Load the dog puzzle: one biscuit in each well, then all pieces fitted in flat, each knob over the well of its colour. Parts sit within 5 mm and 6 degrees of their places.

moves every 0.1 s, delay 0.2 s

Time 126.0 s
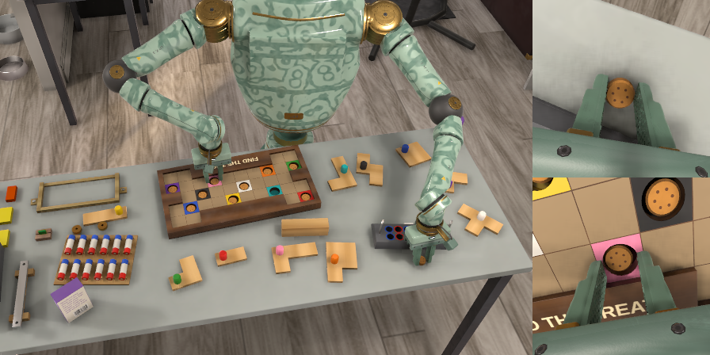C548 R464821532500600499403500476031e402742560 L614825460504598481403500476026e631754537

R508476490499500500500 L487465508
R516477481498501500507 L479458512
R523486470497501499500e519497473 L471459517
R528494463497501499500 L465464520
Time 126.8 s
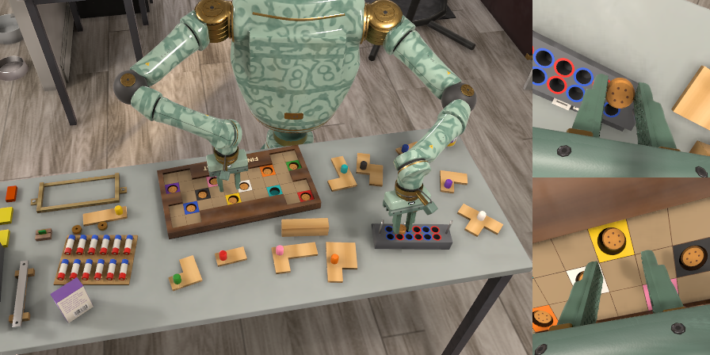C548 R481811510501600493402500479038e416740543 L592800473504598480403499476026e637745538

R531500459496502499500 L452500528
R532500459495502499500 L452501528e482499486
R532499460495502499500 L453501528
R531499460496502499500 L453503528
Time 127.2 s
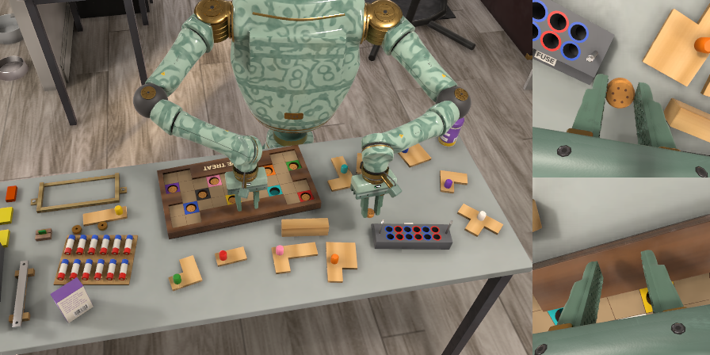C548 R495811492502599488402500482038e431742532 L572799485504598481403499476026e631745533

R531499459496501499500 L453507528
R530500462495501499500 L454510527
R526500467496502500500 L455512527
R519500475497501500500 L455514527500500500500
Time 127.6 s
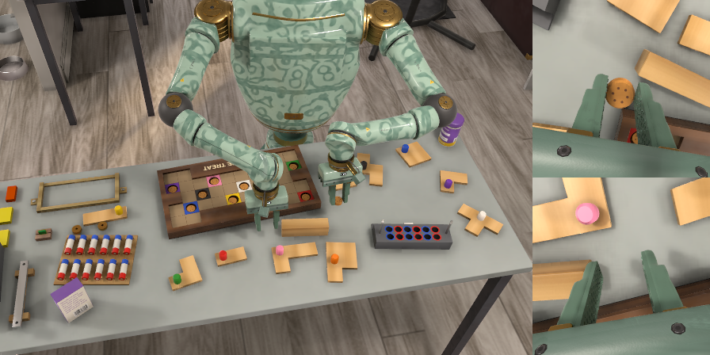C548 R508811474503598482401500484038e449743526 L552802497504598481403499476026e618747527

R511500485 L455516527
R505500493498500499500 L455515526
L454514527
L457512526e458512501
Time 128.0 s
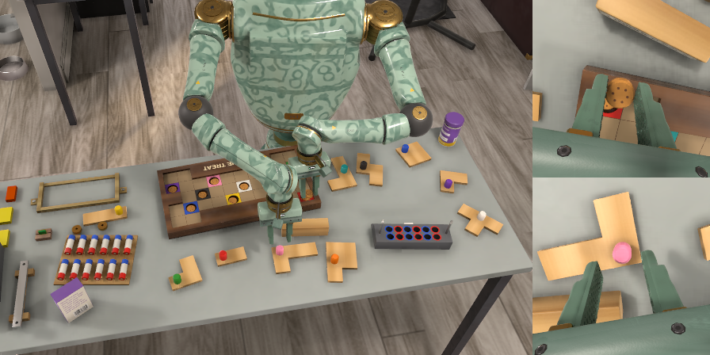C548 R514811466503598480401500485038e459743524 L532809509504598481403500476026e601751524

L460508524e461510503
L469505519e469506503
L482502511e482503502
L492501506
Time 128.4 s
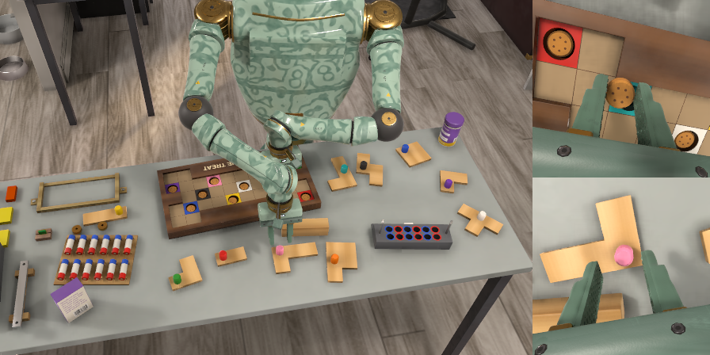C548 R514811466503598479401500485038e459743524 L515813519504598481403500476026e584755525

hold
hold
hold
R499507500500501501500 L500504500
R499515500 L500508500
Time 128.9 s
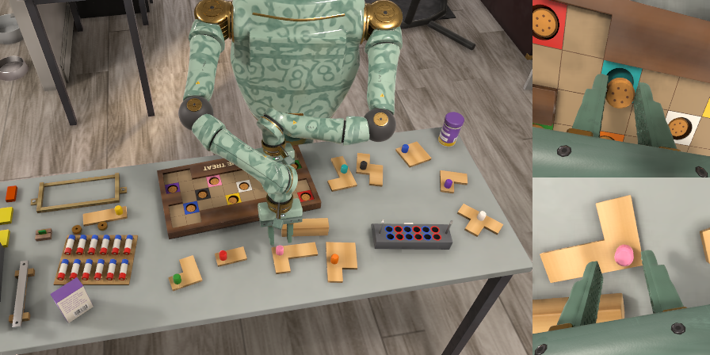C548 R514811466503598479401500485038e458743524 L513813520504598482403499476026e582756525

R500520500 L500511500
R500521500 L500512500
R499519500 L500510500
R500515500 L500508500
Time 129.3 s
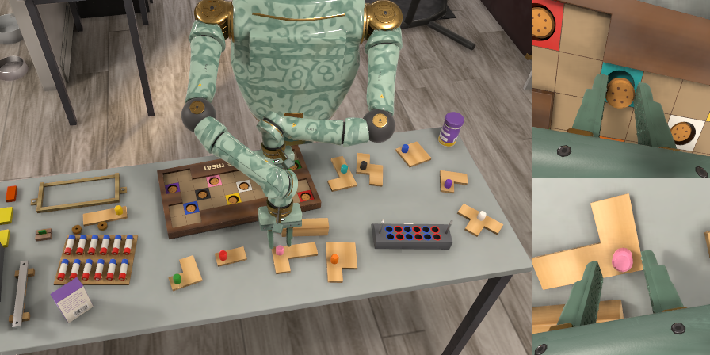C548 R514818466502598479401499486038e461748525 L513817520504598482403500476026e582758526

R500509500 L500505500
R500503500 L500503501
hold
R500500501
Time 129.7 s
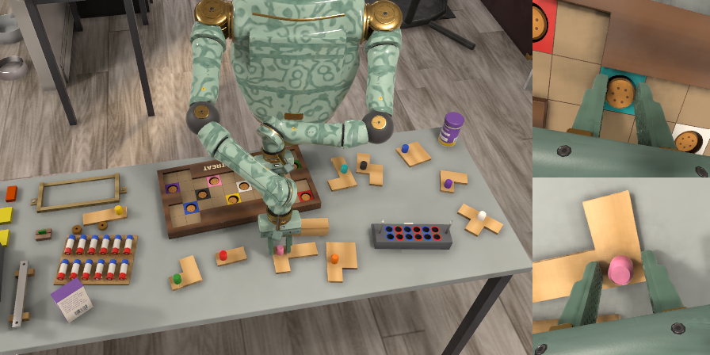C548 R514824466502598479401499486038e463750526 L513821520504598482403499476026e582760527

hold
hold
R500499500500500500497 L500500500500500500510
R500499500500500500496 L500500500500500500505
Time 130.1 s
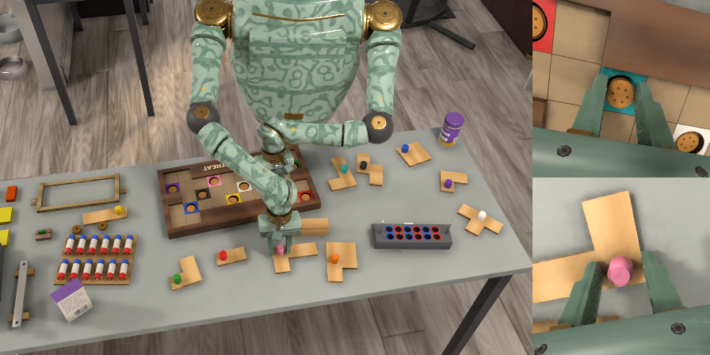C548 R514824466502598479401499486038e463750526 L513821520504598482403499476026e582760527

hold
R500499501500500500497
hold
R500500500500500500497
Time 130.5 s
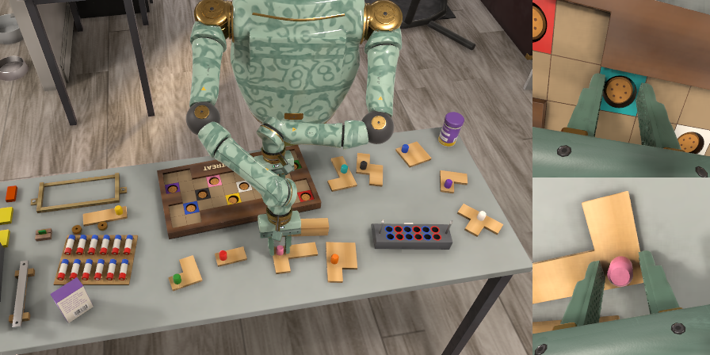C548 R514824466502598479401499486031e463750526 L513821520504598482403499476031e582760527

hold
R500500501500500500497
R500499501
R500499500500500500497
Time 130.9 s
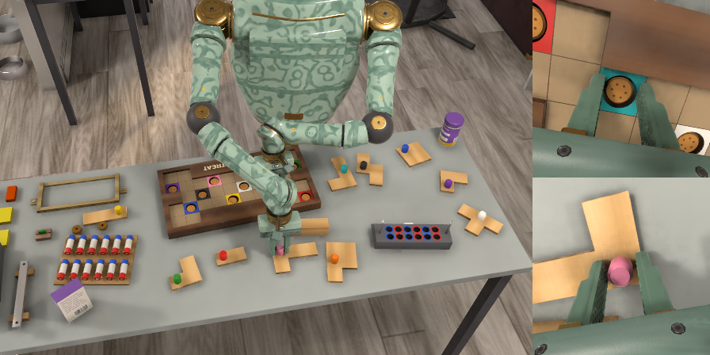C548 R514824466502598479401499486025e463750526 L513821520504598482403499476031e582760527

hold
R500500500499500500497
hold
R500500501
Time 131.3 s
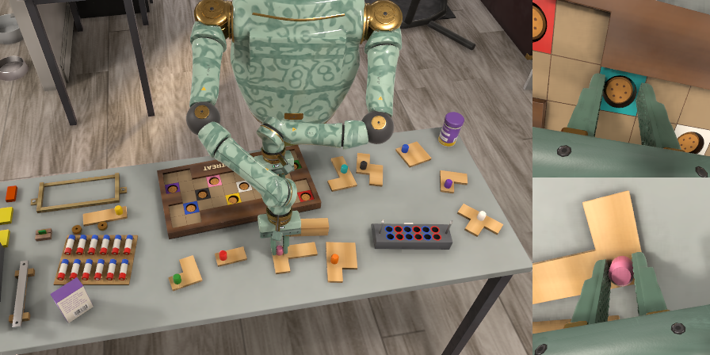C548 R514824466502598479401499486021e462750526 L513821520504598482403499476031e582760527

R500499501 L500498501
R500493501 L501493501
R498485503500502500500 L503487500500500499500
R493471509500506500500 L511480499500499499500
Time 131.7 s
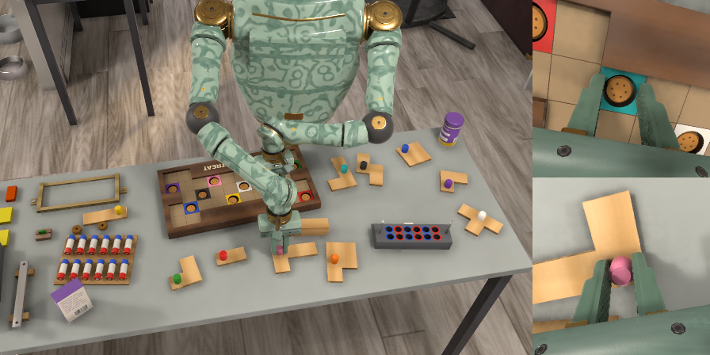C548 R514823466502598479401499486021e462750526 L513820520504598482403499476031e582759527

R486461517500511500500 L521476497501498500506
R478463527501518500500 L534483495502498500500
R472472536501524500500 L545493494502497500500
R468485541500527500500 L550499493502496500500e550500507
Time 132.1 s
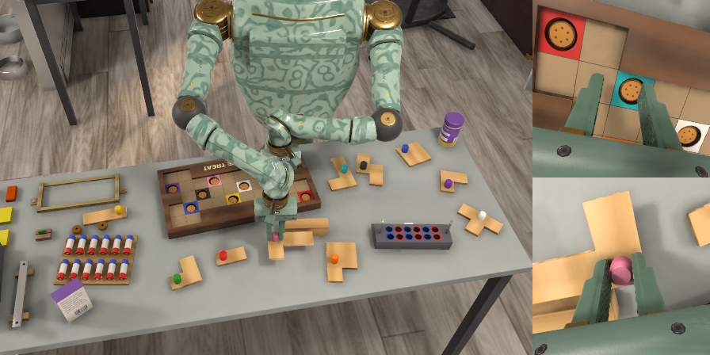C548 R508808473499598479400500503021e450742525 L522811519505598483403500474037e591753524

R466495543501528500500 L552500493502496500500
R464499545501529501500 L553500493502496500500
R464500545501530501500e467496515 L552500493502496500500
R464500546501530500500e468496517 L552500492502496500500
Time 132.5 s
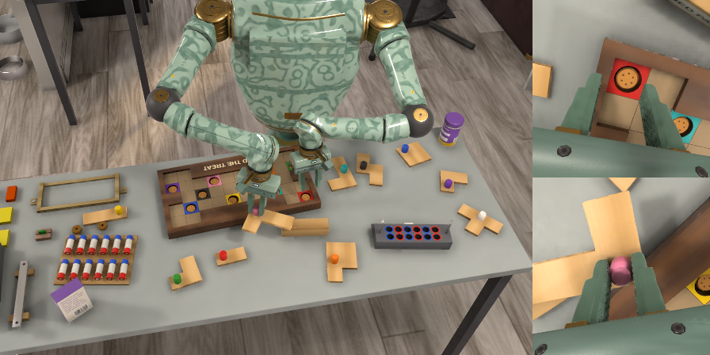C548 R494804492491598480410500543021e433741531 L544811515505599486405500468037e613752528

R465500545501529500500e469496519 L552500493502496501500
R464501546501530501500e470495521 L553499493502496501500
R465502546501530501500e471498524 L552500493502496500500
R467504544501528500500 L552500493502497500500
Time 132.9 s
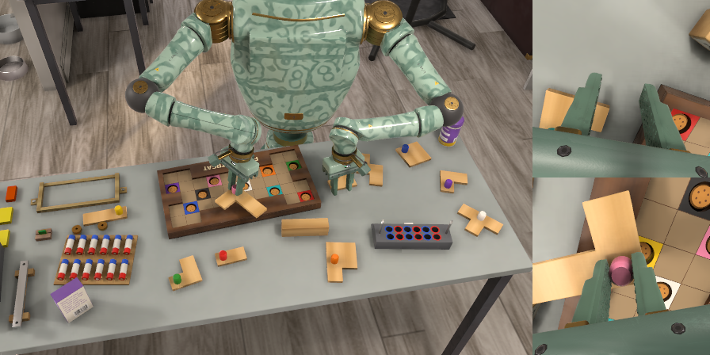C548 R478805511484598486438501578021e419739540 L567811512504599489407499463037e634750538

R469504541500526500500 L552500492502497500500
R477504531500520501500 L552499492502496500500
R486504519501513501500 L552499493501496500500
R493503509 L552500493501496501500
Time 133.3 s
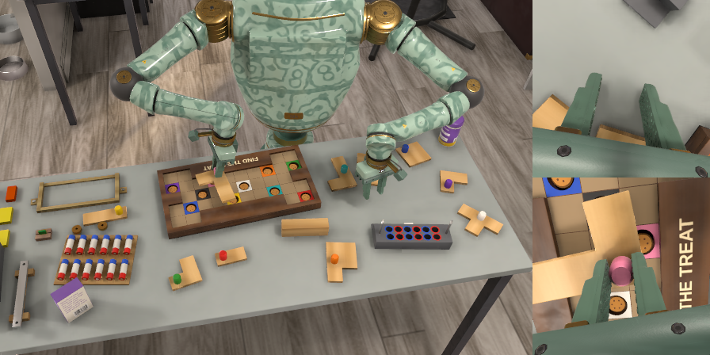C548 R466806528480598493471501596021e408740551 L590811508504600492409500458037e648745550

R498501503 L552500492502496501500
L552499492502496501500
L552500493501496500500
R500500500500501500500 L553499493501496500500
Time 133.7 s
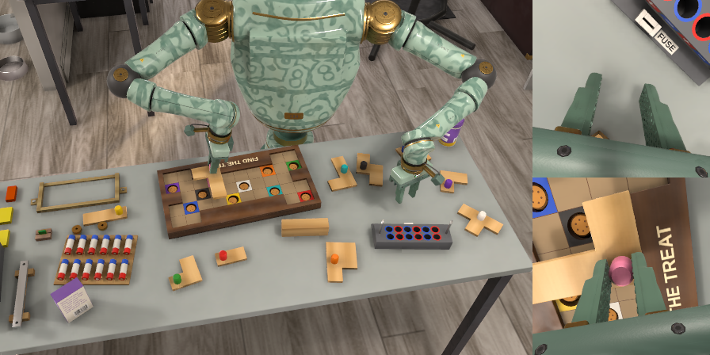C548 R464807531480598495475500597021e407740553 L613811505503600495412500452037e657739561

L552499493502496501500
R500499501500500500500 L551499493501496501500
L552500493501496500500
L551499493501496500500
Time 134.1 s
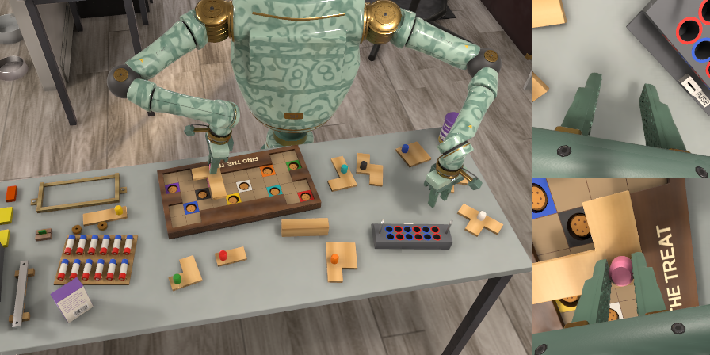C548 R464807531480598495476500597021e407740553 L636811501502600497415500447037e660736567

L551499493502496500500
L547499494501497500500
L539499495501497501500
L526499497
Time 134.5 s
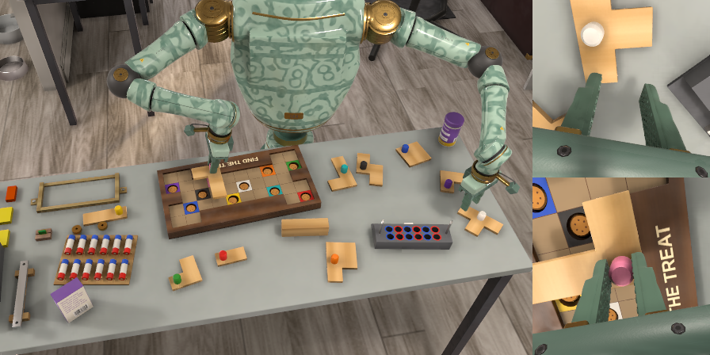C548 R464807531480598495476500597021e407740553 L658810498501600500418500443037e660736567

R500500500 L513499498
L505500499
hold
L500500500
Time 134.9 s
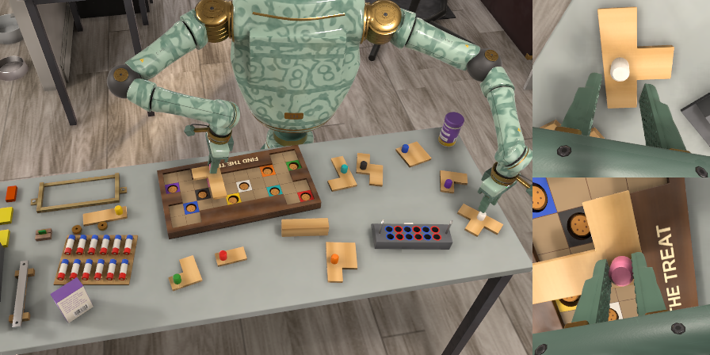C548 R464807531480598495476500597021e407741553 L666810497500600501419500441037e659737565

hold
R500500500 L500500500
R500504500 L499507501500499500500
R500509500 L499515502
R499513500 L499521502
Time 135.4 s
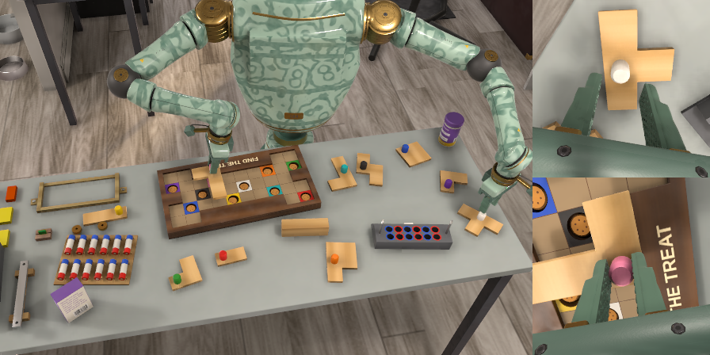C548 R464808530480598495476500597021e407741553 L666812497500600501419500441037e659737565

R499514500 L499524502
R500512500 L499521501
R500509500 L500515501
R500506500 L500509501
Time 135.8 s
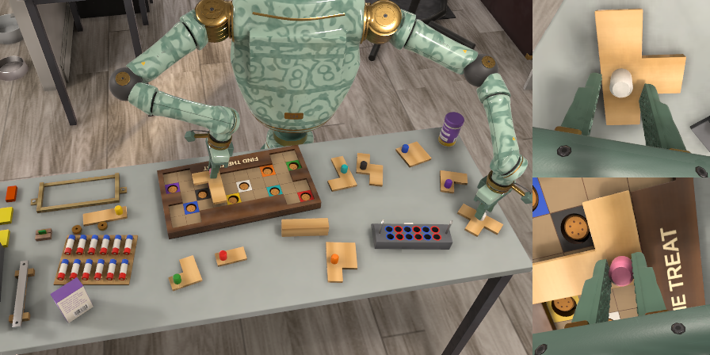C548 R464814530480598495476500597021e408744554 L665822497500600501420500440037e657741564

R501505501 L500504501
R500504501
R500504500
R500503500
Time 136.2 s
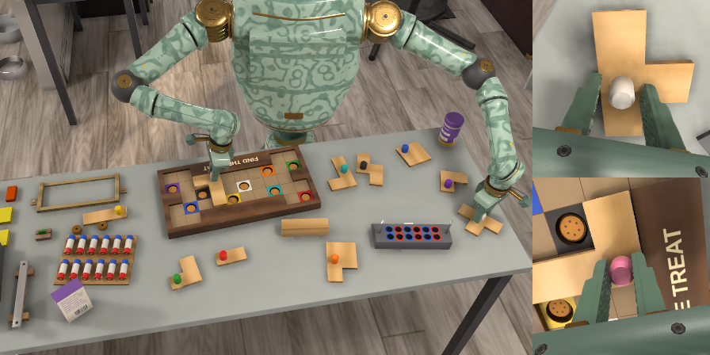C548 R464817530480598495476500597021e408745554 L665824498500600501420500440037e657742563

R500502501
hold
hold
hold
